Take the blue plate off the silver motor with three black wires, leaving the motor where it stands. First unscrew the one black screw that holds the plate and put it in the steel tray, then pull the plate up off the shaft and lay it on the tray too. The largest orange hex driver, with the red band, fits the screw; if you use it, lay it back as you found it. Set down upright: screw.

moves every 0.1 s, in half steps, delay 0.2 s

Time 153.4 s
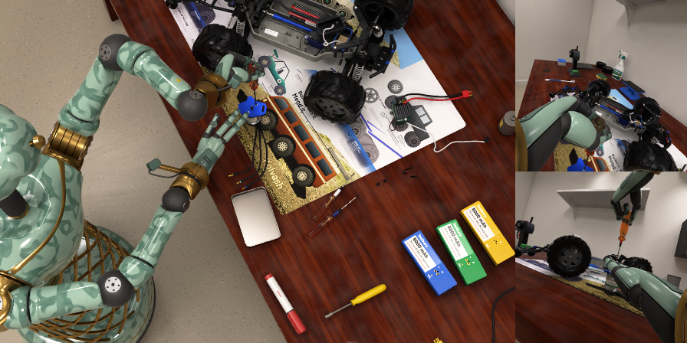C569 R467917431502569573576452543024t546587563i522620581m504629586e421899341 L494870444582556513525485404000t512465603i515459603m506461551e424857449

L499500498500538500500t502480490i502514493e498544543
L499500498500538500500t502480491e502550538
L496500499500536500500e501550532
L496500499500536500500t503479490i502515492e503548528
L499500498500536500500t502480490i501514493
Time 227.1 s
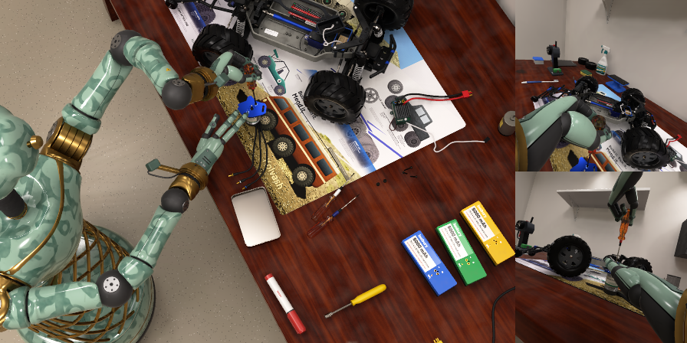C569 R467917430502569573576452543025t546587563i522620581m504629586e421898342 L492871443583556500510485402000t513465603i515459603m506461551e428869458

L502508501501462498500t504469481e503462453
L500508500501462498500e506466450
Rm498496505 L502506501501462498500e509474446
L504506501500470500500
L502506501500486500500
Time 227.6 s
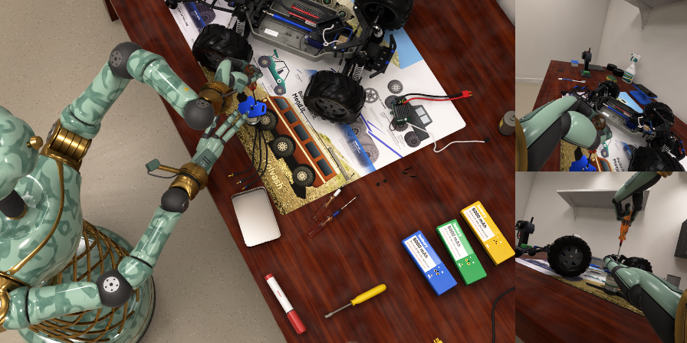C569 R467917430502569572576452543025t546587563i522620581m504629585e421898342 L492871443577556529545485412000t514465603i515459604m506461551e430859445

L499506502501496498500
Rm498495505
hold
hold
R496502501m498496503 L500502500e497494495
L500500500501502498500e491490495
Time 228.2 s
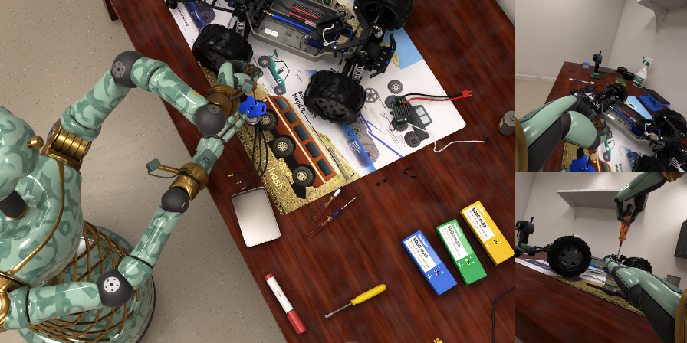C569 R467917430503569573576452543024t546587563i522620581m504629586e421898342 L493871444574556537553484417000t514465603i515459604m506461551e431857439

L498500499501516498500e484492514
R494500498m497495505 L496500499501530498500
L496500501501536498500
L496500501500538500500
L498500499502538501500e484522550
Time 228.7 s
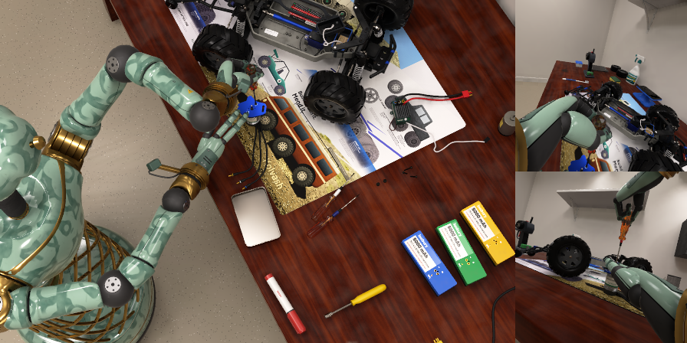C569 R467917430502569573576452543024t546587563i522620581m504628586e421898341 L493871443578556528543484411000t513465603i515458604m506461551e427855443

L498500499502538499500t503472483i504521487
Rm498496505 L498500499501538498500t504469481i505524485
L496500499500538500500e494542544
Rm498496504 L498500499500536500500t503471483i504522487e503552540
Rm498497503 L498500499500536500500t502477488i503515492e502552536
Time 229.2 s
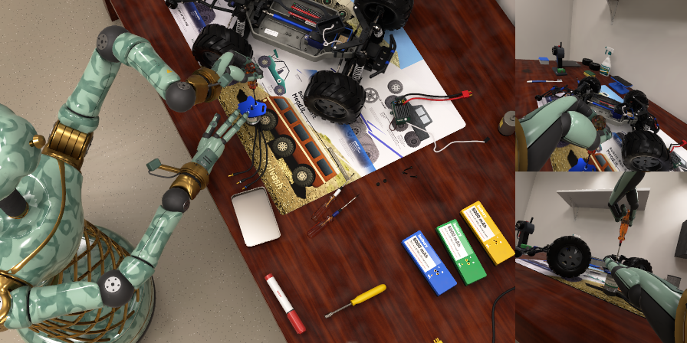C569 R467916431502569573576452543024t546587563i522620581m504628586e421898341 L493870443583556498508485402000t513465603i515458603m506461551e421860456

Rm498498503 L498500499500536500500t502476487i503517491
L498500499501536498500t503473485i504520488e499546525
Rm498498502 L498500499501538498500t503470482i505524485
L498500499500538500500t502476488i503518491e501542517
Rm498497503 L498500499500536500500t503474486i504519490
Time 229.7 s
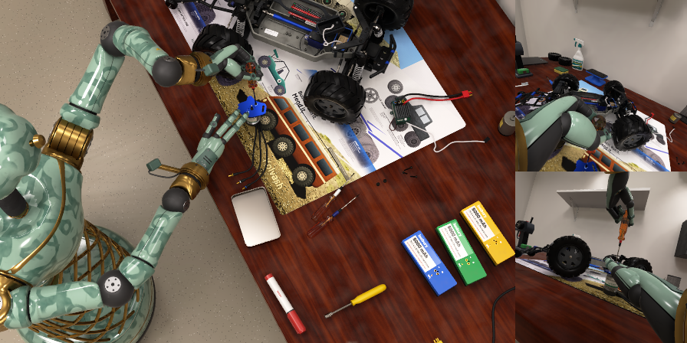C569 R467916431502569573576452543025t546587563i522620581m504629586e421898341 L493870442577556469473485405000t513465603i515458604m506461552e421874466

Rm498499501 L498500501500536500500t502477489i503516492
L498500499500536500500t502476487i503518490
L500500500500536500500t502477488i503517491
Rm497499500 L498500499500538500500
Rm497499500 L498500499500538500500
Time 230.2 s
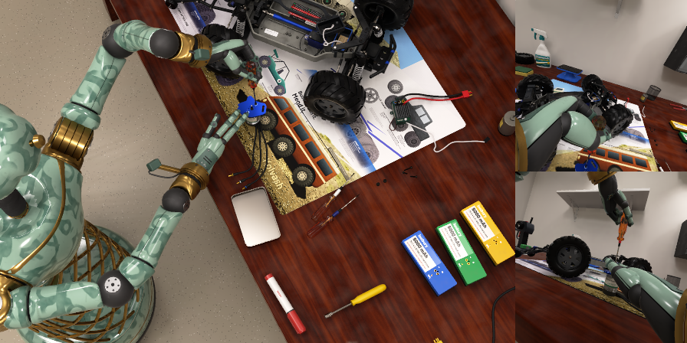C569 R467916430503569573576451543024t546587563i522620581m504628587e421898341 L492870441561556444441484421000t513465603i514458604m506461551e419882470

Rm497499500 L498500499502536499500t502477489
Rm497499499 L498500499502536499500
Rm497499499 L498500499500536500500
Rm497499499 L498500499500536500500
Rm497499498 L498500499501538498500
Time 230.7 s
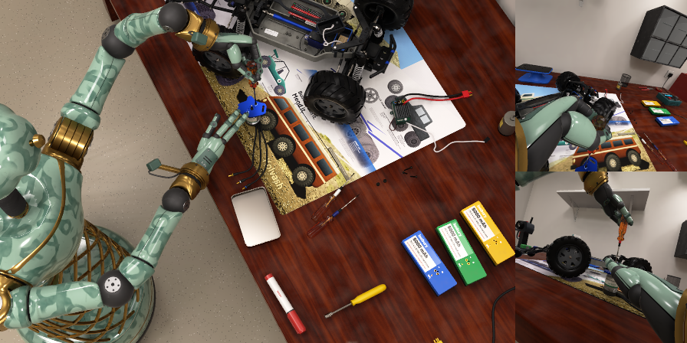C569 R467916430503569573576451543024t546587563i522620581m504628587e421898341 L492870441537556426417484446000t513465603i515458604m506461552e419884470

Rm497500497 L498500499501538498500
Rm498501497 L499500498502536501500
Rm498499498 L499500498502536501500
Rm498499499 L499500498502536501500
L498500499500532500500
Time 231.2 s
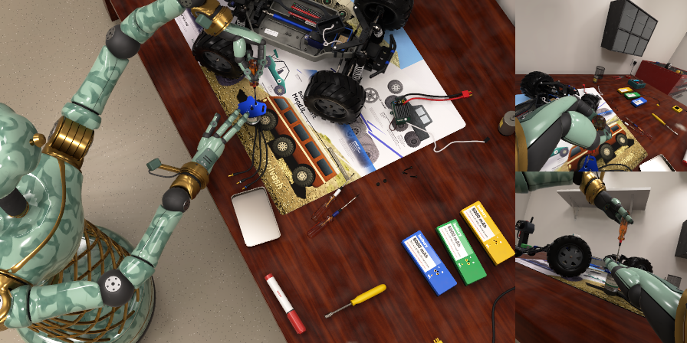C569 R467917431502569572576452543025t546587563i522620581m503630583e421898341 L491870441506556417403484482000t513465603i515458604m506461552e424877465

Rm499499501 L497500497501522498500
hold
R492500500m500499502
Rm500499503 Lt503475486i503519490
Lt504472484i504522487
